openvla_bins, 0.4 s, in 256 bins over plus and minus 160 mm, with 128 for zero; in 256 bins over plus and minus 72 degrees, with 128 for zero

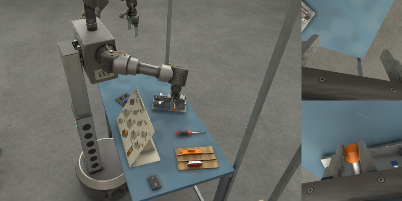R 167 63 1815, 0 76 65, -99 -8 9, 24. L -127 -490 1810, 0 77 64, -43 -58 69, 110. Base. Camera 2124, 0 -76 -64

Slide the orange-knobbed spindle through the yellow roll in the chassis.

129 123 134 128 128 128 31 128 128 128 128 128 128 255 128 128 128
